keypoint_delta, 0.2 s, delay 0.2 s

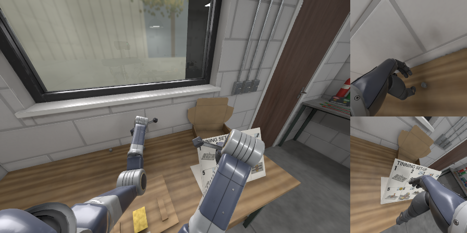R 174 404 307, 0 100 0, 31 0 95, 96, tips 15 -12 123, 21 106 124, 4 106 125, -13 107 122, -28 104 102. L -246 566 647, 0 100 1, 60 1 -80, 34, tips 15 -23 124, 24 -71 125, 6 -72 126, -10 -40 66, -21 -40 59. Base. Camera 682, 0 51 86, 100 0 0

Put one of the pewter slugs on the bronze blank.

R500500501 L507578505495500506506501492t500496499i500502500m500504500r500500500l500500500 B500500500
